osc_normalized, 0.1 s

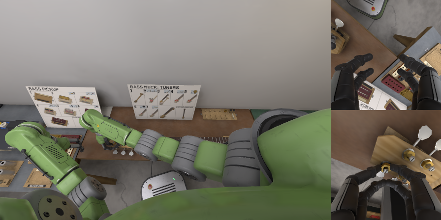R 394 221 64, -20 -5 -98, 25 -97 0, 14, tips 18 -15 146, 18 15 146, -18 7 143, -18 -6 143. L 386 412 134, 0 -1 -100, -39 92 0, 55, tips 19 36 147, 18 -36 147, -18 -36 147, -18 35 147. Base. Head -16 57. Camera 101 -16 792, 52 -15 -84, -28 -96 0

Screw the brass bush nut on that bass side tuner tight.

[0.002, 0.018, 0.005, -0.004, 0.003, -0.349, 1.00, 0.000, 0.000, 0.000, 0.000, 0.000, 0.000, 0.000, 0.000, 0.000, 0.000, 0.000, 0.000, 0.000, 0.000, 0.000, 0.000, 0.000, 0.000, 0.13, 0.000, 0.000, 0.000, 0.000, 0.000, 0.000, 0.000, 0.000, 0.000, 0.000, 0.000, 0.000, 0.000, 0.000, 0.000, 0.000, 0.000]
